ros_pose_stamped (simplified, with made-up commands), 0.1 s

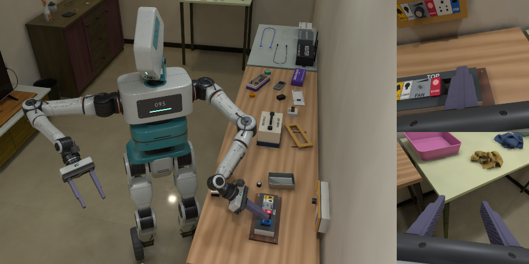R 476 -348 236, 79 29 -54, 35 -94 0, 70. L 638 320 94, 41 70 -58, 87 -50 0, 0. Base. Camera 1629 -242 1339, -78 22 -59, 28 96 -2
right_pose: {position: {x: 0.4757, y: -0.3479, z: 0.2356}, orientation: {x: -0.864, y: -0.156, z: -0.472, w: 0.084}}
right_gripper: {position: 0.0699}
left_pose: {position: {x: 0.6376, y: 0.3199, z: 0.0936}, orientation: {x: -0.769, y: -0.444, z: -0.398, w: 0.228}}
left_gripper: {position: 0.0000}
base: {forward: 0.0000, left: 0.0000, turn_left: 0.000}

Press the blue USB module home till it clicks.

right_pose: {position: {x: 0.4756, y: -0.3477, z: 0.2353}, orientation: {x: -0.864, y: -0.156, z: -0.472, w: 0.084}}
left_pose: {position: {x: 0.6360, y: 0.3187, z: 0.0726}, orientation: {x: -0.769, y: -0.444, z: -0.398, w: 0.229}}
